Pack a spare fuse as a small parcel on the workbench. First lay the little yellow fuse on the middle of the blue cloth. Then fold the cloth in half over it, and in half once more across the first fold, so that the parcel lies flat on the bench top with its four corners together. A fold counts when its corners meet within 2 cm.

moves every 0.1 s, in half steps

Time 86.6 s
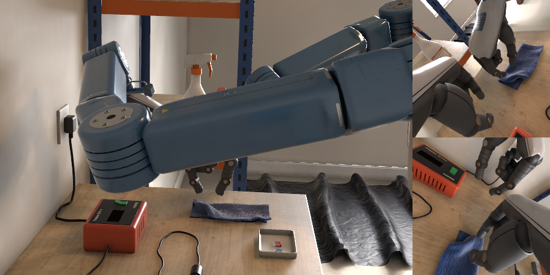C514 R505626647499600501403499524014t522541677i523592678m508562606r486557594l470555584e628529695 L471609639500600500444500417021t522463677i521404678m509438606r486443594l470445584e472565509

R510498490502534500500t499500500i500499500e475510487
R510500490504536500500t501512497i502487496m500500498r500500498l500500498e471510485
R510498488504536502500t500501500i501498500m499500500r500499500l500500501e469508483
R510500488504536502500t500504499i501496499m499500500r500499500l500500501 L504498500
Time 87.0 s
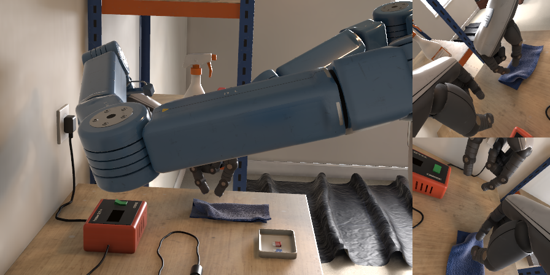C514 R507626645498600502411498546003t522548675i525583676m507562604r486557593l470555584e624530693 L471609639500600500444500417021t522463677i521404678m509438606r486443594l470445584e472565509

R508498490504538500500t501517495i503484495m499500497r500501498l500501498
R510498488504538500500t500500501i500500499m500500501r500501500l501500500
R510498488504536500500t501510497i501491497m500500498r500501498l501500498
R510500488504536500500t499489503i498513504m499500502r500500502l500499502
